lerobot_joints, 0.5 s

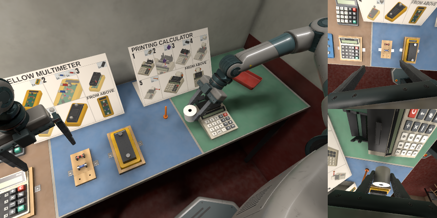R joints 97 56 -112 125 -89 42 -14, 506 -149 91, 10 53 -84, -98 19 1, 57. L joints 110 59 -98 102 -78 97 -137, 573 387 254, 0 0 -100, 0 -100 0, 128. Torso joints 675. Base. Camera 181 261 792, 48 -37 -80, -60 -80 1
{"right_j1.pos": 96.7, "right_j2.pos": 56.0, "right_j3.pos": -112.4, "right_j4.pos": 125.4, "right_j5.pos": -89.0, "right_j6.pos": 41.8, "right_j7.pos": -13.7, "right_grip.pos": 44, "left_j1.pos": 109.7, "left_j2.pos": 59.3, "left_j3.pos": -97.5, "left_j4.pos": 102.2, "left_j5.pos": -78.2, "left_j6.pos": 97.0, "left_j7.pos": -136.9, "left_grip.pos": 100, "t1.pos": 674.5, "forward.pos": 0.0, "left.pos": 0.0, "turn_left.pos": 0.0}

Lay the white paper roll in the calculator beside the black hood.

{"right_j1.pos": 112.5, "right_j2.pos": 35.5, "right_j3.pos": -119.1, "right_j4.pos": 111.4, "right_j5.pos": -79.0, "right_j6.pos": 80.7, "right_j7.pos": -8.8, "right_grip.pos": 37, "left_j1.pos": 109.8, "left_j2.pos": 59.3, "left_j3.pos": -97.5, "left_j4.pos": 102.2, "left_j5.pos": -78.1, "left_j6.pos": 97.1, "left_j7.pos": -136.9, "left_grip.pos": 100, "t1.pos": 673.6, "forward.pos": 0.0, "left.pos": 0.1, "turn_left.pos": 0.0}
